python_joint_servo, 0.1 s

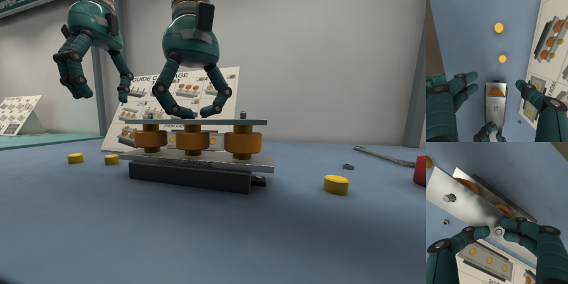R joints 143 24 -88 82 -63 84 138, 425 128 102, 0 -1 -100, -61 79 -1, 17, tips 0 -19 128, 12 13 131, -12 17 131. L joints 119 98 -66 115 -67 102 48, 425 320 154, 1 0 -100, 100 -2 1, 65, tips 0 42 146, 12 -41 147, -12 -41 147. Torso joints 368. Base. Camera 182 25 100, 95 27 -14, 27 -96 0
right.servo_j([2.501, 0.419, -1.537, 1.436, -1.107, 1.458, 2.406])
right.gripper.move(0.017)
right.move_thumb(0.000, -0.019, 0.128)
right.move_index(0.012, 0.013, 0.131)
right.move_middle(-0.012, 0.017, 0.131)
left.servo_j([2.085, 1.704, -1.157, 2.012, -1.173, 1.779, 0.831])
left.gripper.move(0.065)
left.move_thumb(0.000, 0.042, 0.146)
left.move_index(0.012, -0.041, 0.147)
left.move_middle(-0.012, -0.041, 0.147)
torso.move(0.368)
base.move(0.000, 0.000, 0.000)

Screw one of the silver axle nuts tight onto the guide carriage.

right.servo_j([2.456, 0.415, -1.473, 1.436, -1.164, 1.505, 1.935])
right.gripper.move(0.023)
right.move_thumb(0.000, -0.019, 0.129)
right.move_index(0.012, 0.021, 0.131)
right.move_middle(-0.012, 0.020, 0.131)
left.gripper.move(0.066)
left.move_thumb(0.000, 0.041, 0.146)
left.move_index(0.012, -0.042, 0.147)
left.move_middle(-0.012, -0.042, 0.147)
